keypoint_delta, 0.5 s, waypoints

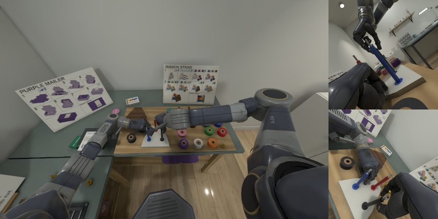R -15 507 325, 1 100 0, -50 0 87, 8, tips 13 31 125, 15 63 125, 7 45 63, -10 43 55, -22 42 50. L -94 618 366, 65 76 -7, -75 65 9, 0, tips 21 -44 80, 17 -51 125, 6 -44 75, -10 -40 66, -23 -38 59. Base. Camera 645, 0 73 68, 100 0 0

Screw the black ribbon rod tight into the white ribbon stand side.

R500501502509500515494500484t501499500i500501500m500498507r500497510l500497508 L503511499497503498498503498t500500500i500505498m500500500r500500500l500500500 B500500500
